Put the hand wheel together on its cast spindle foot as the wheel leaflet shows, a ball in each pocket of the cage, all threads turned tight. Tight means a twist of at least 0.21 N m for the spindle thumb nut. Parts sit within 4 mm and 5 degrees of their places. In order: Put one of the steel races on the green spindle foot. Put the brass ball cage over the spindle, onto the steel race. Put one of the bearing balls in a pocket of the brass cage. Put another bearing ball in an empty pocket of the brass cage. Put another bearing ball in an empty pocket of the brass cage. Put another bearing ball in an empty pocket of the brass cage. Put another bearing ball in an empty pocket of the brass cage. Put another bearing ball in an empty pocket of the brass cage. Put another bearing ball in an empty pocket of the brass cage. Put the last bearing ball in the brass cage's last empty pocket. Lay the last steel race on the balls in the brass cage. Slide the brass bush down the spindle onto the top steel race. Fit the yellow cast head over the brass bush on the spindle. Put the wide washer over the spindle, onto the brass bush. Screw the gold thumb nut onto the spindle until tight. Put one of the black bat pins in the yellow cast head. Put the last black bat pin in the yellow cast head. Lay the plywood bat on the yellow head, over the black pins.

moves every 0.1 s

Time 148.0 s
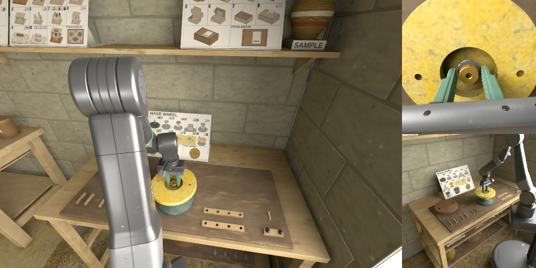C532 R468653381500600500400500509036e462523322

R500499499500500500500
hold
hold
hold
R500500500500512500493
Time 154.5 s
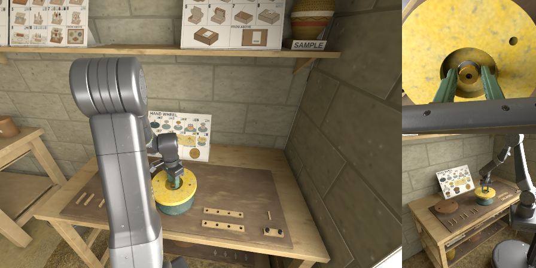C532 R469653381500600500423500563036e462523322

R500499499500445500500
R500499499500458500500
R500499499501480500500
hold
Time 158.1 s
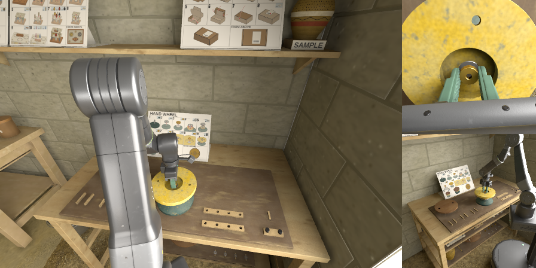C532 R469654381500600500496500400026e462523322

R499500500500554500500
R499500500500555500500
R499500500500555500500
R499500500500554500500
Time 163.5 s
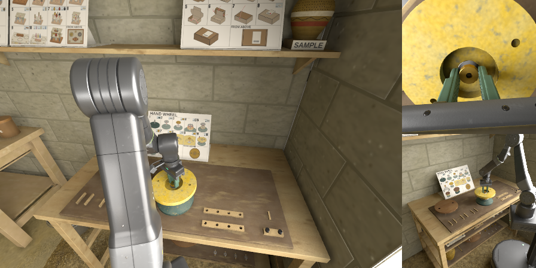C532 R469654381500600500433499575028e462523322

R499500499500554500500
R499500499500554500500
R499500499500555500500
R499500499499555500500
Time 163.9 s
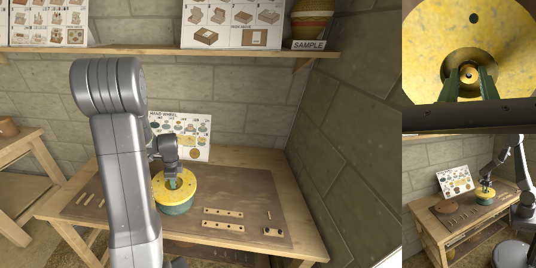C532 R469654381500600500509500600028e462523322

R499500500500554501500
R499500500500554501500
R499500500500555500500
R499500500500555500500
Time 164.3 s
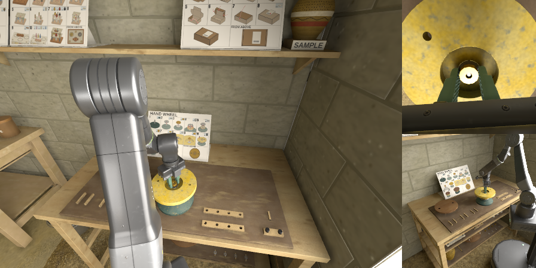C532 R469654381500600500579500561028e462523323

R499500500500554500500
R499500500500554501500
R499500500500555501500
R499500500500555500500
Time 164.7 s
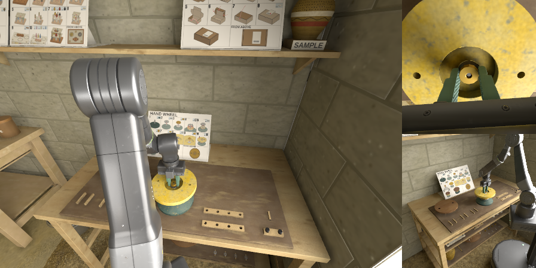C532 R468654381500600500599500483028e462523323

R500500500500554500500
R500500500500554500500
R500500500501555500500
R500500500501555500500
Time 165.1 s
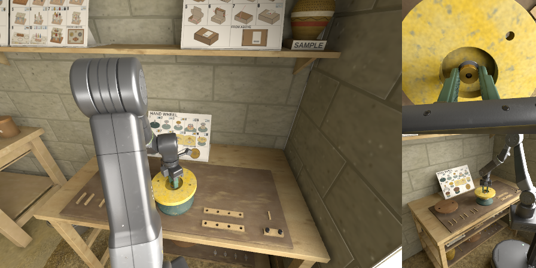C532 R468654381500600500555500416028e462523323

R500500500500554500500
R500500500500554501500
R500500500500555500500
R500500500500555500500
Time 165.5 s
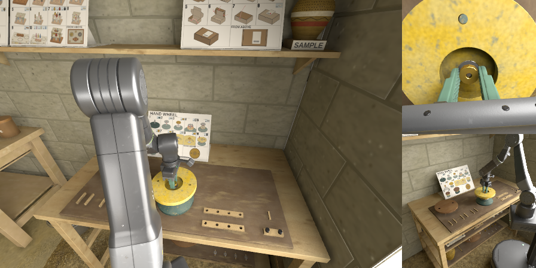C532 R468654381500600500476500403028e462524323

R500500500500554500500
R500500499500554500500
R500500499500554500500
R500500499500542500510
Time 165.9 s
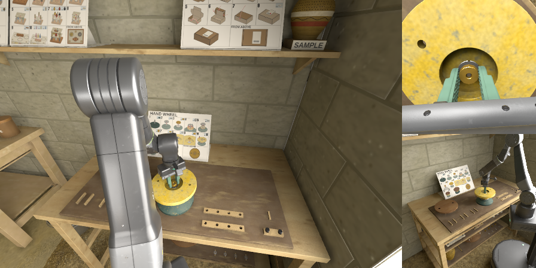C532 R468654381500600500414500449028e462524323

R500500499500521500508
hold
hold
hold
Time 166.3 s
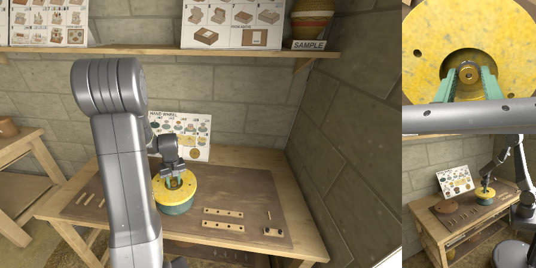C532 R468654381500600500409500459036e462524323

hold
R500499499500487500500
R500499499500466500500
R500499499500451500500
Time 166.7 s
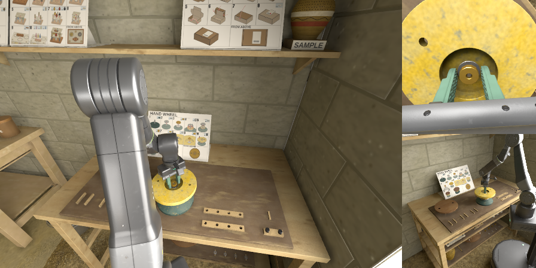C532 R468654381500600500428500431036e462524323

R500499499501446500500
R500500499501445500500
R500500499500446500500
R500500500500446500500
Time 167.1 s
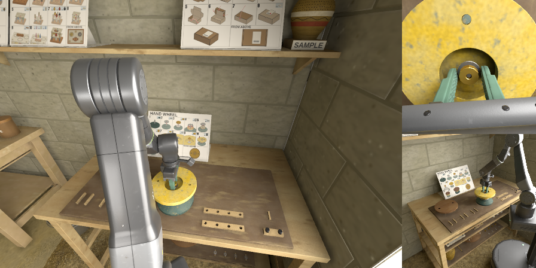C532 R469654381500600500501500400036e462524323

R500499500500446500500
R500499499500445500500
R499499499501445500500
R499499499501446500500
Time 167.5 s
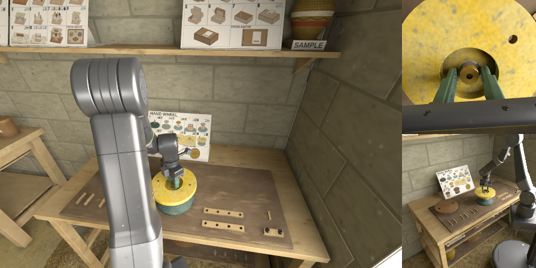C532 R468654381499600500574501433036e462524323

R500499499500446499500
R500500499500446499500
R500500499500446500500
R500500499500445500500
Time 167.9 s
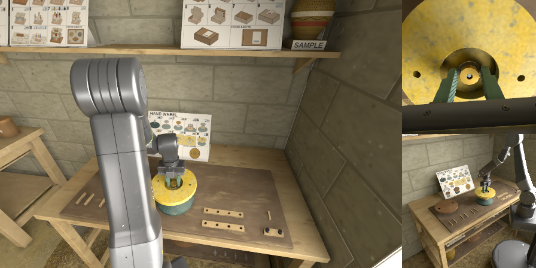C532 R468654381500600500600500509036e462524323

R500499499500445500500
R500499499500446500500
R500499499500446500500
R500500499500446500500
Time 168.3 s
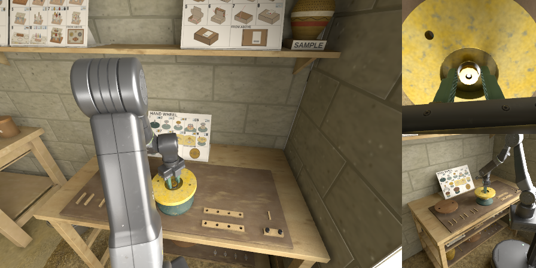C532 R468654381500600500561500579036e462524323

R500500499501446500500
R500499499501445500500
R500499499500445500500
R500499499500446500500
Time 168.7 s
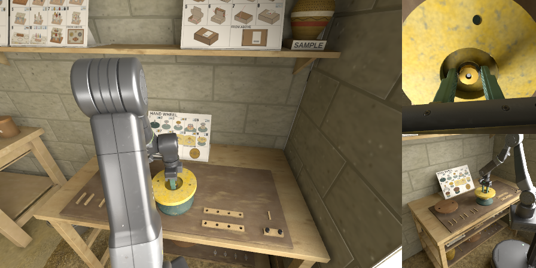C532 R468654381499600500483500599036e462524323

R500500499501446500500
R500499499501446500500
R500499499500445499500
R500499500500445499500
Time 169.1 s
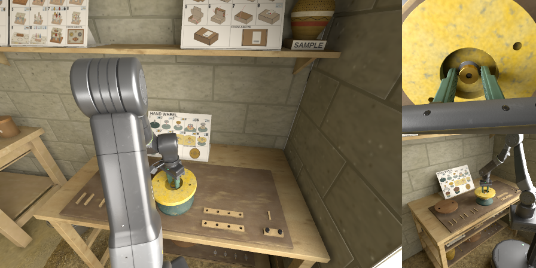C532 R469654381500600500416500555036e462524323

R499500499500446500500
R500500499500458501500
R500500499500480500500
R500499499501495500500
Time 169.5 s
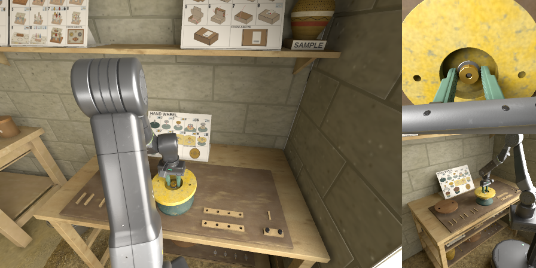C532 R468654381500600500400500509036e462524323

hold
hold
R500500499500501500481
hold
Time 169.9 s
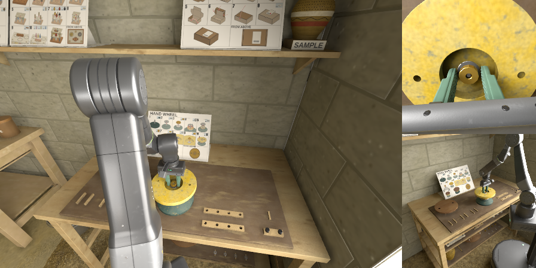C532 R468654381500600500400500510036e462523322

R500500499500500500500
hold
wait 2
R500499500500503500500
R500499500500510500500
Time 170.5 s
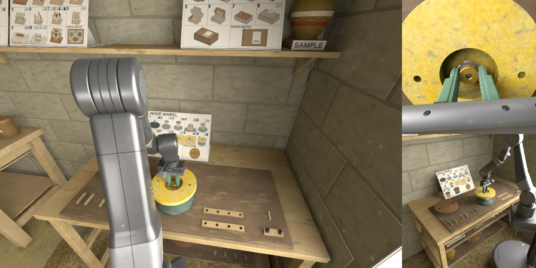C532 R469654381500600500401500511028e462524323

R500499500500515500500
R500499499500495500500
hold
hold
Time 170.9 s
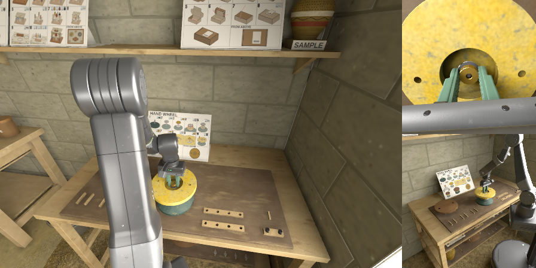C532 R469654381500600500401500512028e462524323

hold
hold
R500499499500505500500
R500499499500510500500
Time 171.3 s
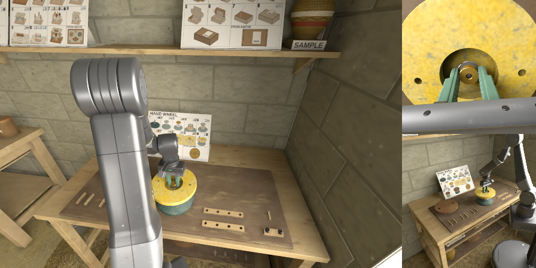C532 R469654381500600500401500517028e462524323

hold
R500499499500503500500
R500499499500501500500
hold
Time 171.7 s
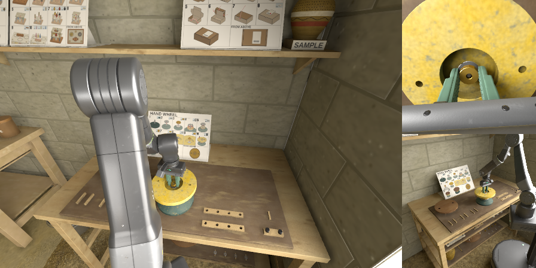C532 R469654381500600500402500522028e462524323

R500499499500501500500
R500499499500505500500
R500499499500509500500
R500499499500507500500
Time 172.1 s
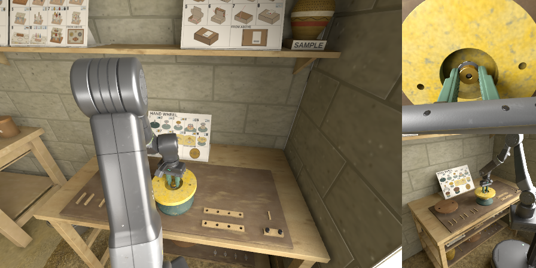C532 R469654381500600500405500530028e462524323

R500499499500503500500
hold
hold
R500499499500506500500
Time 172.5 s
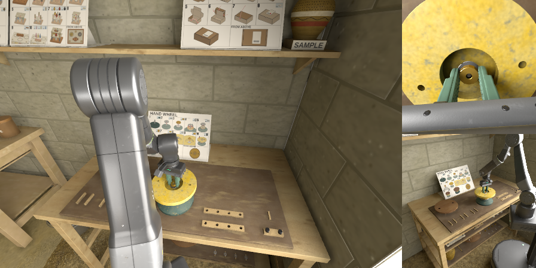C532 R469654381500600500405500532028e462524323

R500499499500510500500
R500499499500507500500
R500499499500503500500
hold
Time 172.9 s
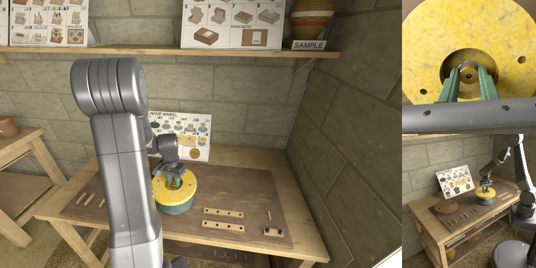C532 R469654381500600500409500540028e462524323

hold
R500499499500505500500
R500499499500510500500
R500499499500508500500
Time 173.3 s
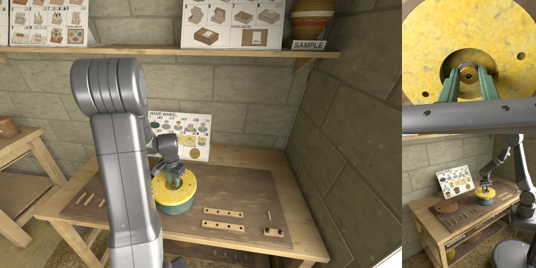C532 R469654381500600500412500548028e462524323

hold
hold
R500499499500505500500
R500499499500510500500
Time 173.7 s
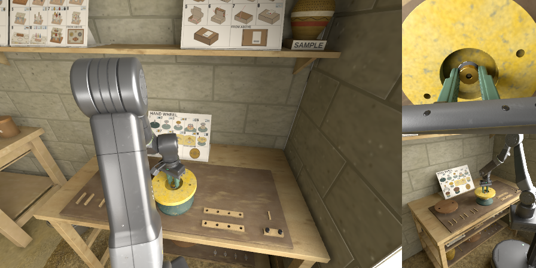C532 R469654381500600500416500554028e462524323

R500499499500508500500
hold
hold
R500499499500505500500
